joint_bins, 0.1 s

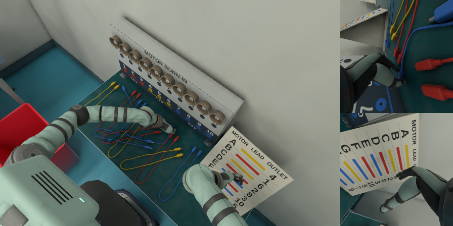R joints 127 73 -114 129 -151 111 -140, 460 -297 285, -10 -56 -82, 98 -18 0, 81, tips 13 -10 103, 18 89 104, 3 90 105. L joints 55 37 -57 79 73 -38 -46, 602 72 16, 57 2 -82, -3 100 0, 13, tips 13 -21 105, 13 -57 105, 5 -37 60. Torso joints 227. Base. Camera 227 -186 1075, 36 27 -89, 66 -75 4

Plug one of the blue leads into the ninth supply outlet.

128 128 128 128 128 128 128 255 128 128 128 128 128 128 128 128 128 126 127 130 131 117 125 141 40 128 128 128 128 128 128 128 128 129 128 128 128 128
